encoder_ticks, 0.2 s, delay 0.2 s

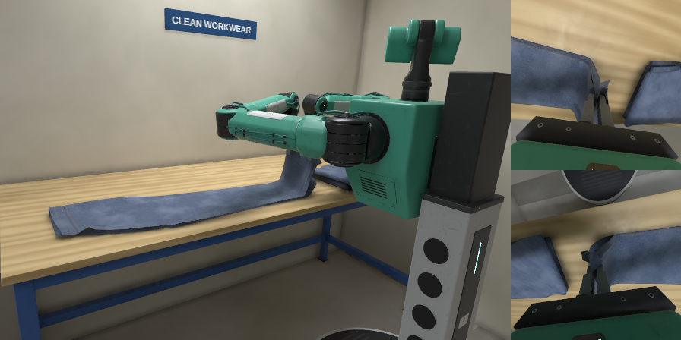R joints 97 19 -88 115 93 -99 95, 457 -21 954, 9 -13 -99, 0 99 -13, 6. L joints 90 16 -81 88 -84 94 72, 579 -21 953, -9 -12 -99, 0 -99 12, 8. Torso joints 543. Base. Camera -522 945 1248, 79 -56 -25, -57 -82 5
3150,2269,1050,3354,3110,918,3125,6,3067,2235,1128,3050,1096,3119,2870,8,543,0,0,2048

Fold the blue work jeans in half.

3156,2253,1056,3340,3119,913,3128,7,3071,2250,1135,3059,1101,3122,2865,4,543,0,0,2048
